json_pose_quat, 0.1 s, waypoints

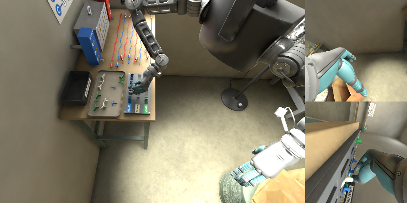R 517 -172 36, 79 -47 -38, 54 84 9, 7, tips 15 32 124, 15 63 126, 6 44 73, -10 40 66. L 424 394 187, 0 0 -100, -100 0 0, 96, tips 15 12 123, 21 -106 124, 4 -106 125, -13 -107 122. Camera 731 234 700, -35 -36 -87, -78 62 5
{"right": {"position": [0.517, -0.172, 0.036], "rotation": [0.543, 0.261, 0.790, -0.119], "gripper": 0.007, "thumb": [0.015, 0.032, 0.124], "index": [0.015, 0.063, 0.126], "middle": [0.006, 0.044, 0.073], "ring": [-0.010, 0.040, 0.066]}, "left": {"position": [0.424, 0.394, 0.187], "rotation": [0.000, -0.707, 0.707, 0.000], "gripper": 0.096, "thumb": [0.015, 0.012, 0.123], "index": [0.021, -0.106, 0.124], "middle": [0.004, -0.106, 0.125], "ring": [-0.013, -0.107, 0.122]}}

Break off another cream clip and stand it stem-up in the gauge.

{"right": {"position": [0.540, -0.172, 0.057], "rotation": [0.538, 0.263, 0.792, -0.118], "thumb": [0.015, 0.031, 0.124], "index": [0.015, 0.062, 0.125], "middle": [0.006, 0.044, 0.074]}}
